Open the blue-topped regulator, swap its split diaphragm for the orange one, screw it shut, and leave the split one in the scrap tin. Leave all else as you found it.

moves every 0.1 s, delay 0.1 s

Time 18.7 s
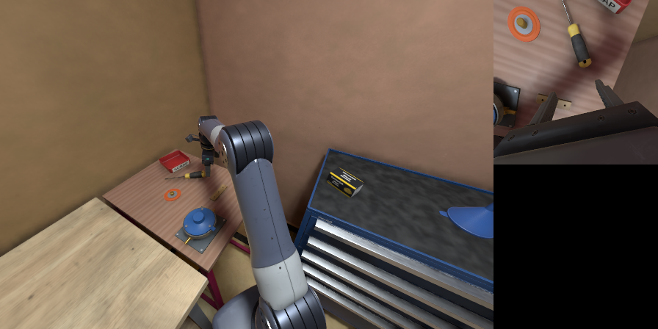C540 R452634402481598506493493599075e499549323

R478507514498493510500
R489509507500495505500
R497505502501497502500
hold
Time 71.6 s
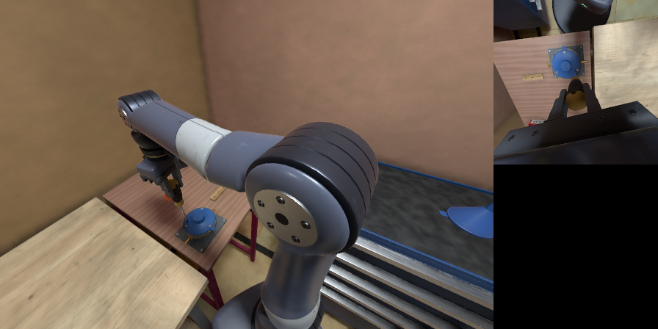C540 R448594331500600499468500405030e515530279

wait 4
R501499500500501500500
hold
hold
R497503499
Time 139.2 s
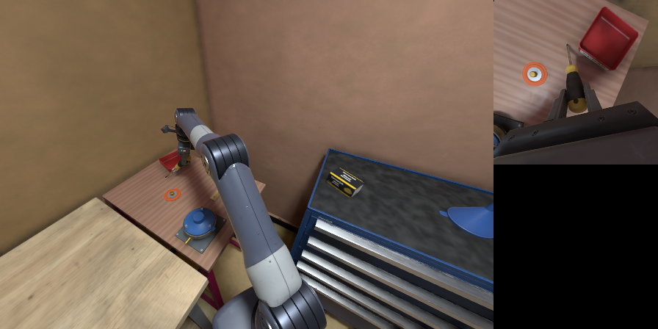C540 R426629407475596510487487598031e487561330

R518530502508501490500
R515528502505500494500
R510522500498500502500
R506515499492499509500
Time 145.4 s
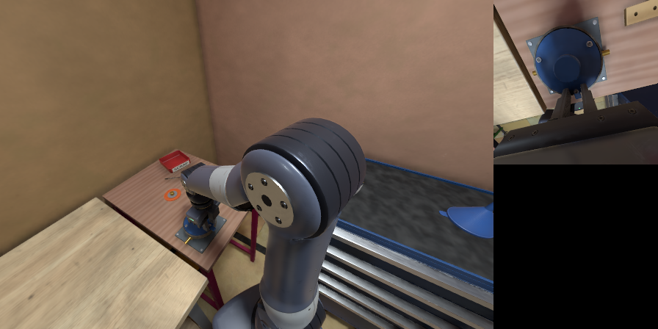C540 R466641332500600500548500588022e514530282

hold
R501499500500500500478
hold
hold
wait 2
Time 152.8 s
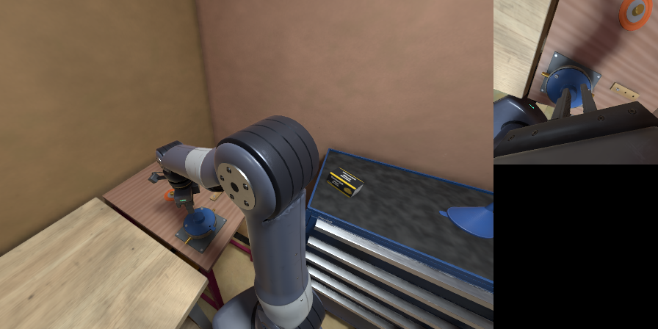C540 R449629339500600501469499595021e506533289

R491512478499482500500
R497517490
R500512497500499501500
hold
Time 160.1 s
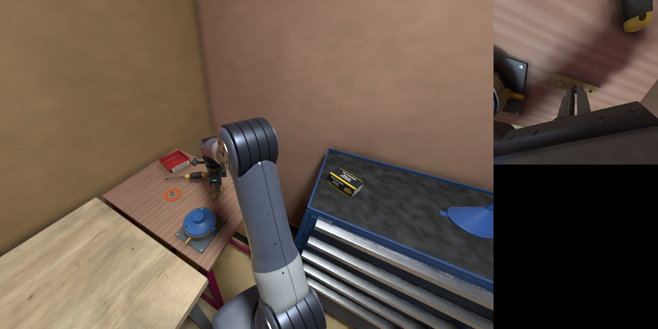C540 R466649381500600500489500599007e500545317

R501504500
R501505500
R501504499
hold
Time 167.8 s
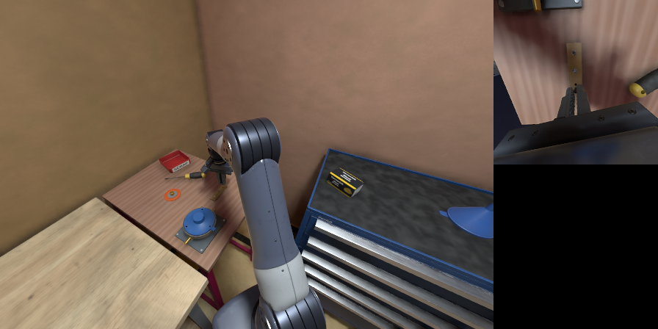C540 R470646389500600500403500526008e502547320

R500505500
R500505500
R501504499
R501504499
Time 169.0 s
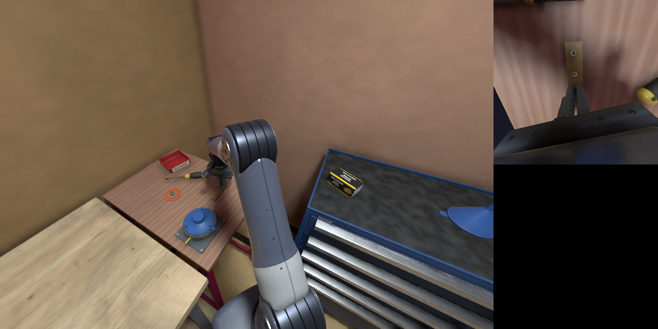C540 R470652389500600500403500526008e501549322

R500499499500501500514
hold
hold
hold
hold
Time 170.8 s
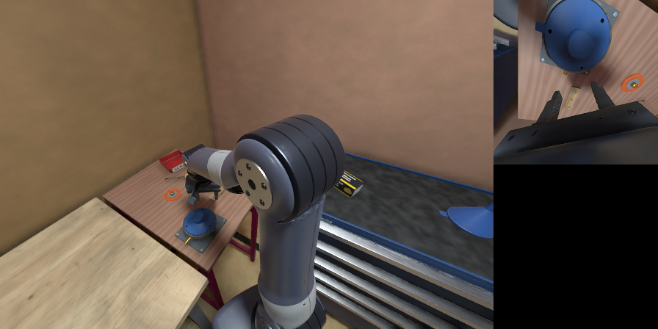C540 R460632354492597521401496484058e511531287

R491489465508487499500
R492493472507489499500
R494500480504493499500
R496505487
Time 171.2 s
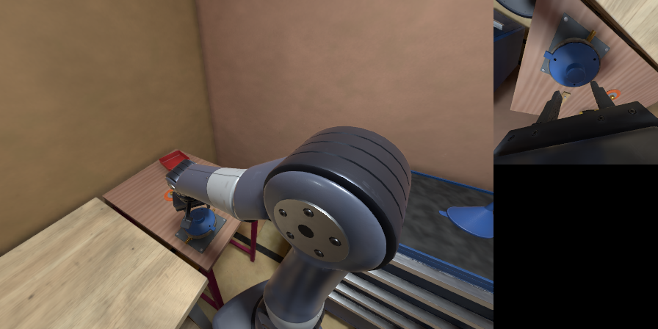C540 R456628340489594531406500466058e519529276

R499505494
R500502498
hold
hold
hold
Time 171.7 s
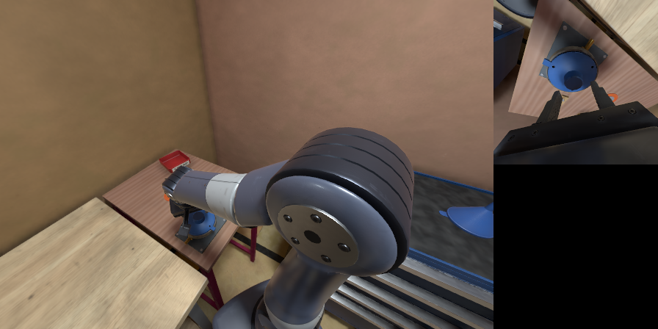C540 R455630337489595531406500466058e520529275

hold
hold
R501500501
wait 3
R501508501
R501515502
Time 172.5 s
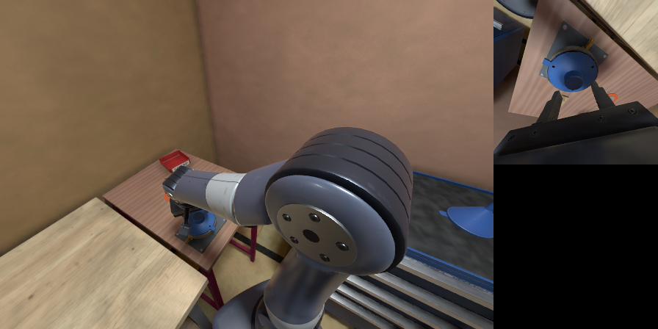C540 R455630338489595531406500466058e519529275

R501517502
R501515501
R501509500
hold
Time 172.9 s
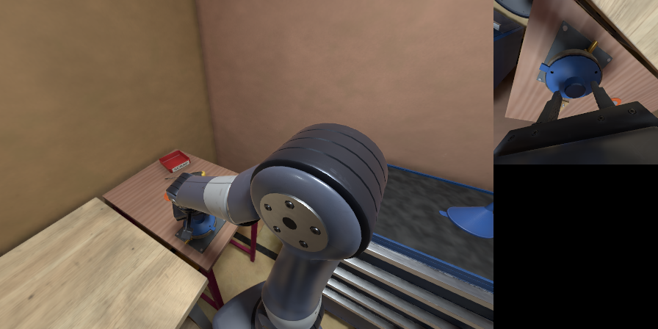C540 R456636338489595531406500466058e516530278

hold
R501500500500500500493
hold
R501500500500500501493
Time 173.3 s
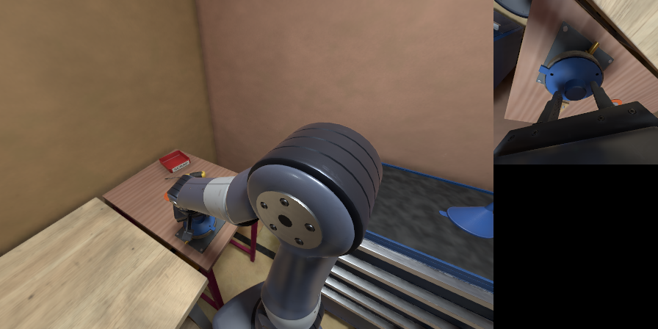C540 R456637338489595531406500466051e515530278

hold
R501499500500500500493
hold
R500499500500500500493
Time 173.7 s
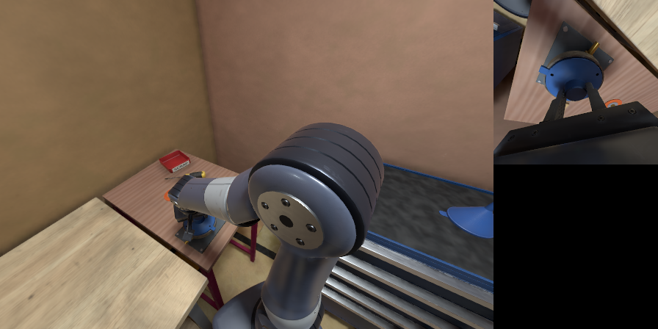C540 R456637338489594531406500466039e516530278

hold
R501499500500500500493
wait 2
R501496500
R501492500
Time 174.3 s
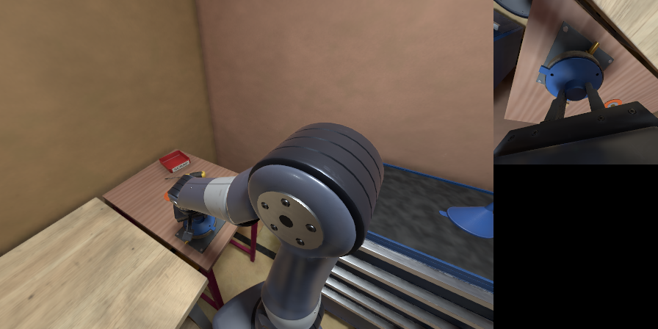C540 R456637338489595531406500466038e516530278

R501488500
R500485502
R496481514500501500500
R492480528500503500500
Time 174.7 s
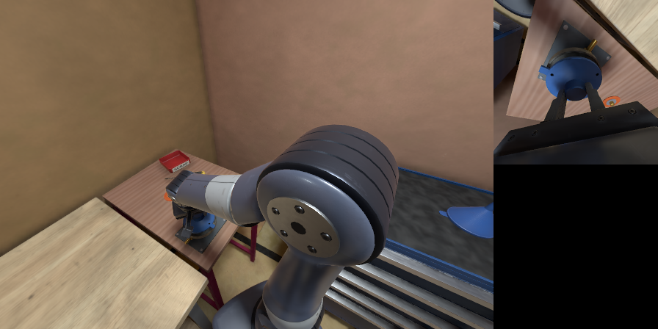C540 R456633338489594531406500466038e518529276

R489489539500504500500
R488499544500505500500
R486505547500505500500
R486507547500505500500
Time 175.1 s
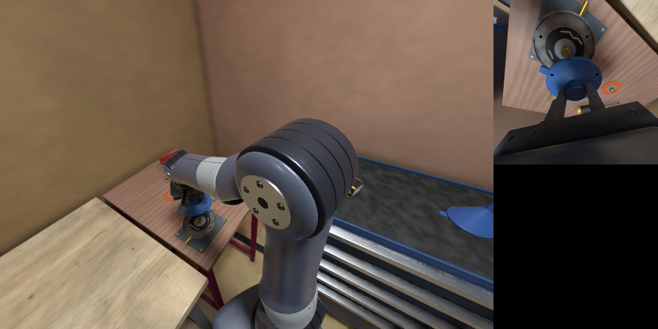C540 R451628354491595531404500471038e511531284

R487507546501505500500
R487508546501505500500
R487512543501504500500
R489518539501504501500
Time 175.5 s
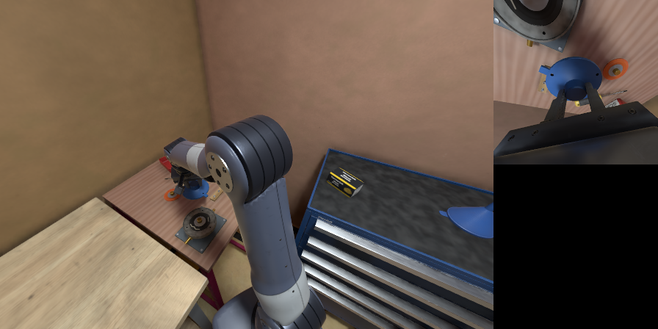C540 R444632374493595531402500478038e499537299

R492525527
R497528512
R500523502
R501516499
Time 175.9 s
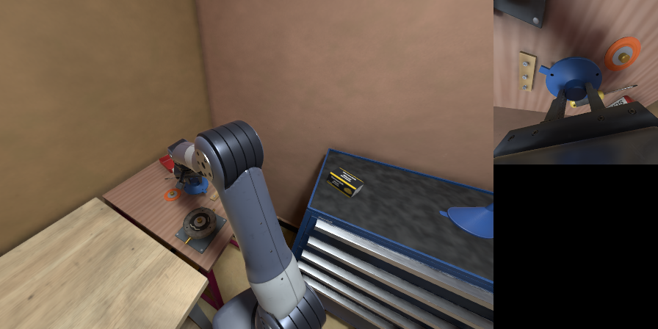C540 R441643386494595532402500482038e492544310

R501512498
R500510499
R501505499
hold
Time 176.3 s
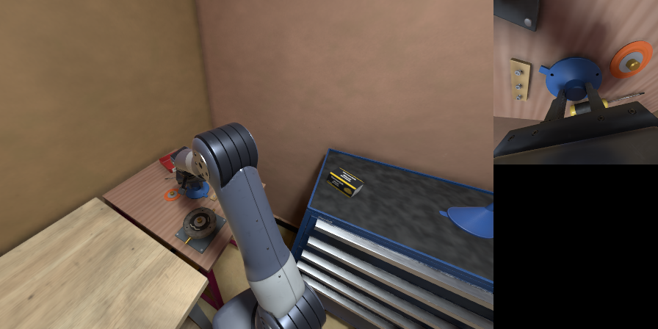C540 R440649386494595532402500482038e490546312

hold
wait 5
R501499499500500500515
hold
hold
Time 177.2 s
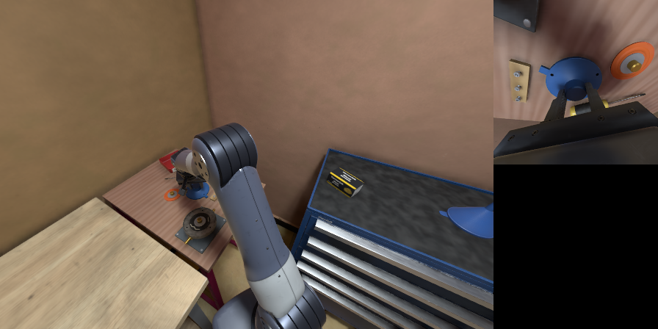C540 R441649386494595532402500482042e490546312

hold
hold
hold
R501490500
R502480497
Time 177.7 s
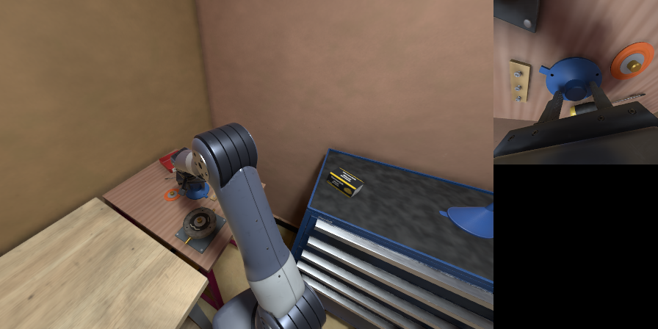C540 R441649385494595532402500482053e490546312

R505474486501499500500
R508475473502498501493
R512480463504496501500
R514488458505495502493
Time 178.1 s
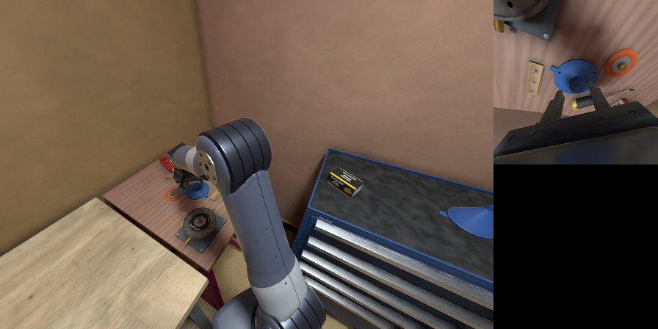C540 R443639378492594534402499480046e495541305

R514493454505495502500
R514494454505496501497
R514494455505496501500
R514495457504496501500
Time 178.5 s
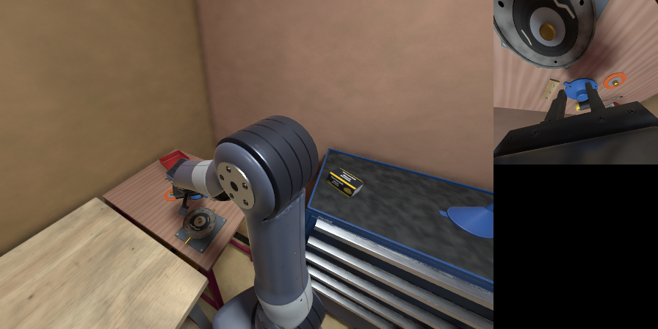C540 R449635358488590541404499473038e506533289

R513495458504496501500
R512495462504496501500
R510497471503497501500
R507498481502498500500
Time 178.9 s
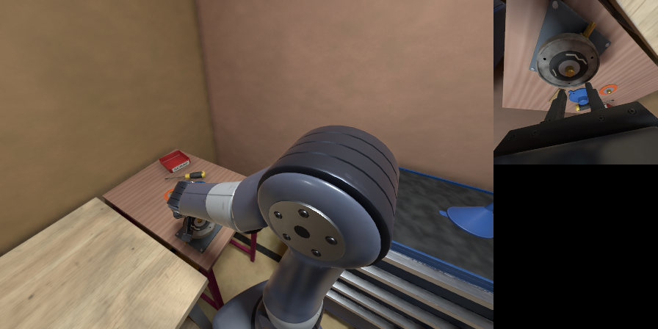C540 R454633341484587546406500467038e518529276

R503499491
R501499497
hold
hold
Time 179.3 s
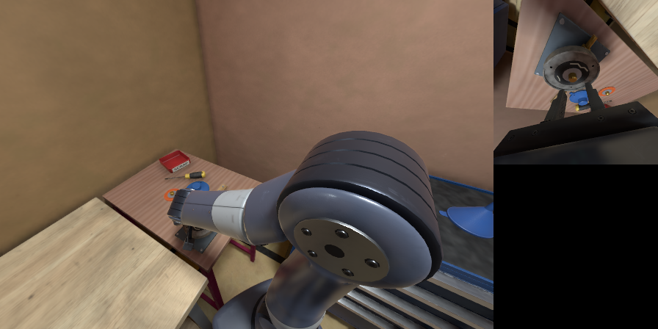C540 R456633337483587547406500466038e522529273

hold
hold
hold
R500500501
hold
hold
R501500500
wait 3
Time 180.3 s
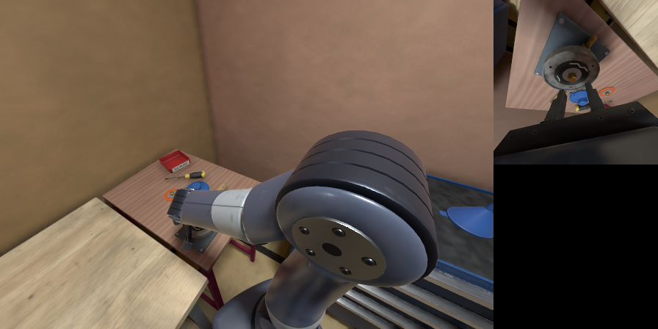C540 R455633338483587547406501466038e521529273

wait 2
R501507501
R502515501
R502518500
R502515500
R501508500
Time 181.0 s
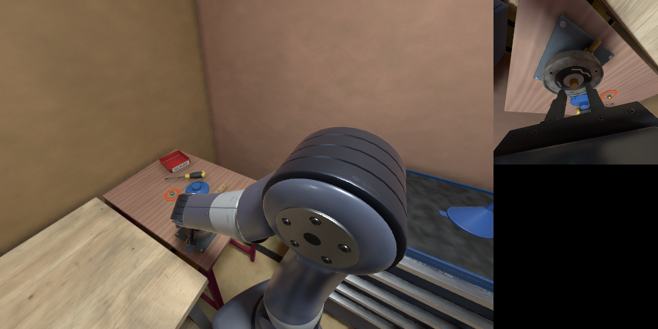C540 R456638338483587547406501466038e518529275

hold
hold
R500500500500500501496
hold
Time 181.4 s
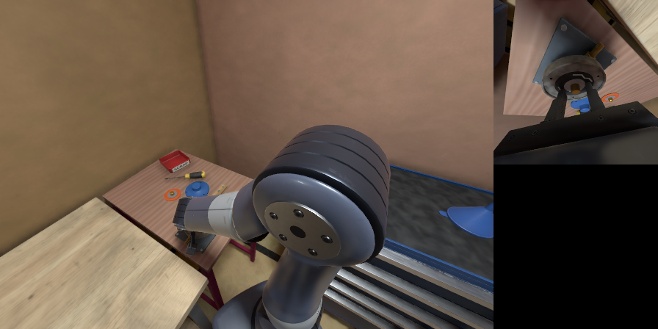C540 R456640338483587547406501466038e517530276

R501500500500500500496
hold
R501499500500500500496
hold
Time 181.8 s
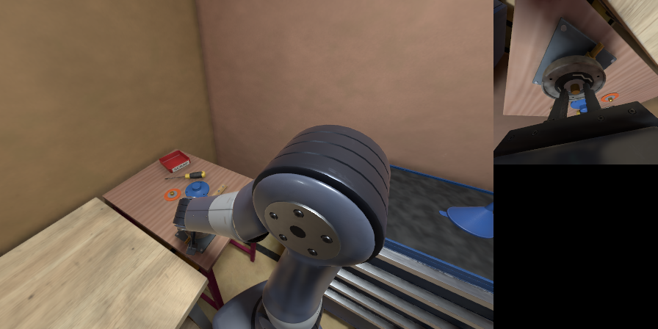C540 R456640338483586547406500466030e517530276

R501500500500500500496
hold
R500500500500500500496
hold
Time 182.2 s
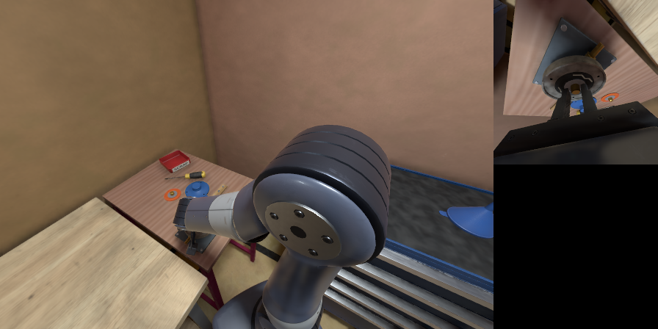C540 R456640338483586547406500466022e517530276

R501499500500500500496
hold
R501500500
hold
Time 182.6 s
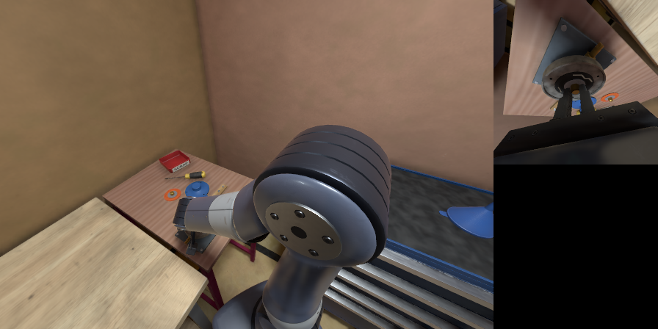C540 R456640338483586547406500466017e517530276

R500500500500500500496
hold
hold
R501489500
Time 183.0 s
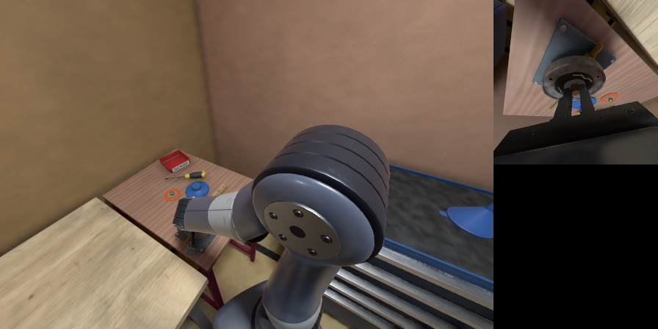C540 R456640338483586547406500466017e517530276

R500478502
R495471512
R488472524500499500500
R480481536501499501500
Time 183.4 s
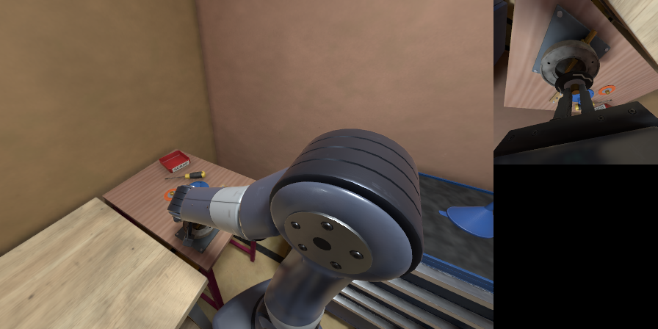C540 R454631341483587547406500465017e520529274

R476493543502499501500
R475500546502498500500
R475502546502498501500
R475503544
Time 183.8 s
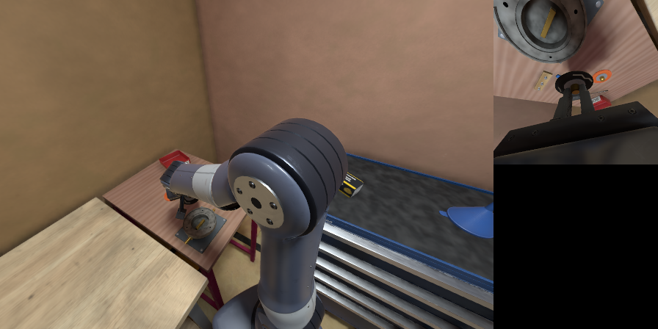C540 R443628359481586548407500463017e510531283

R475503544502499501500
R476503544502498501500
R475503545502498501500
R476502544
